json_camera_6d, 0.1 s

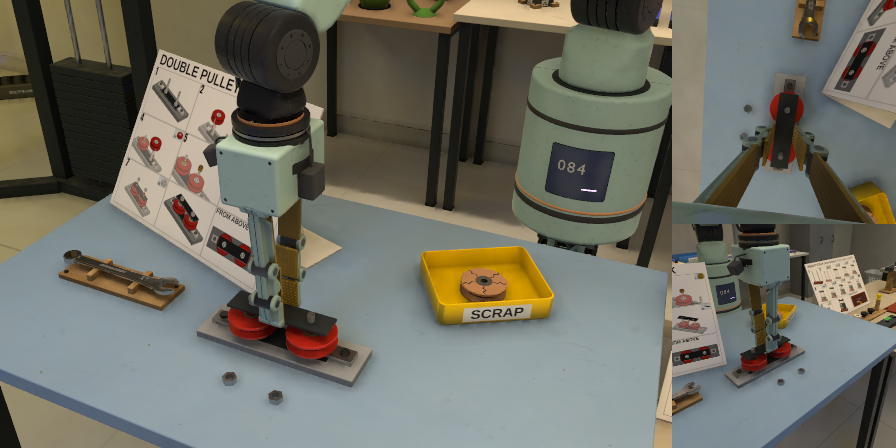R -74 99 910, 0 86 51, 42 -46 78, 35. Camera 635, 0 -86 -52
{"arm": {"position": [-0.074, 0.099, 0.910], "rotation": [-0.905, -0.219, 0.364, 0.425, -0.464, 0.777], "gripper": 0.035}}

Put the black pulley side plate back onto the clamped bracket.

{"arm": {"position": [-0.074, 0.100, 0.910], "rotation": [-0.905, -0.219, 0.364, 0.425, -0.465, 0.777], "gripper": 0.046}}
